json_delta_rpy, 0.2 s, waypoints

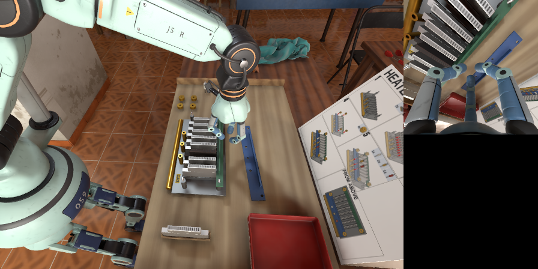R 529 118 119, 1 0 -100, 99 16 1, 19, tips 0 -17 146, 15 9 146, -15 9 147. Base. Camera 488 -250 566, -6 63 -77, 100 5 -3

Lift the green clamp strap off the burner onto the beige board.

{"arm": {"position": {"x": -19.9, "y": 2.5, "z": -16.0}, "rotation": {"roll": 0.0, "pitch": 0.0, "yaw": -9.5}, "thumb": {"thumb_x": 0.0, "thumb_y": 0.2, "thumb_z": 0.2}, "index": {"index_x": -0.1, "index_y": 0.0, "index_z": 0.0}, "middle": {"middle_x": 0.1, "middle_y": -0.1, "middle_z": 0.0}}, "base": {"forward": 0.0, "left": 0.1, "turn_left": 0.0}}
